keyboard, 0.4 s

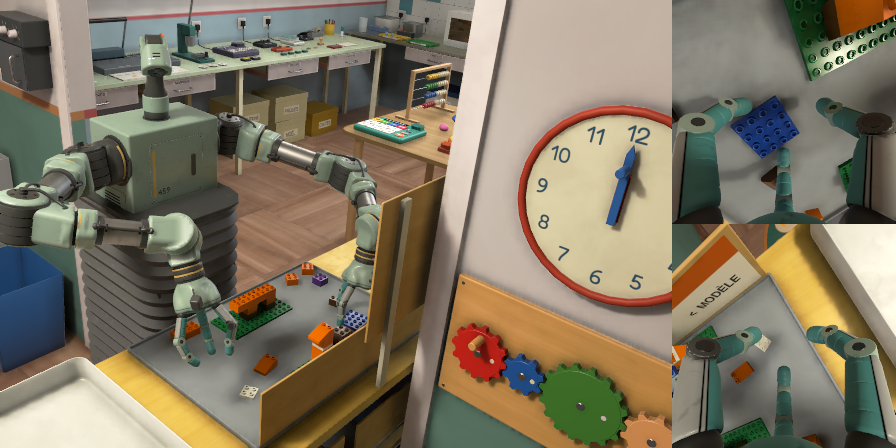R -183 790 1010, 33 88 -35, -90 40 17, 59, tips 0 -37 147, 33 19 147, -33 19 147. L 110 895 1319, -16 96 -25, -53 -29 -80, 81, tips 0 49 147, 42 -24 146, -42 -24 147. Base. Camera 1723, 4 44 90, 100 -8 0

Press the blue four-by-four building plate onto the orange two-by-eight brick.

R> x1 L> f3 x12 thumb 0 -7 -4 index -7 5 -4 middle 7 4 -5
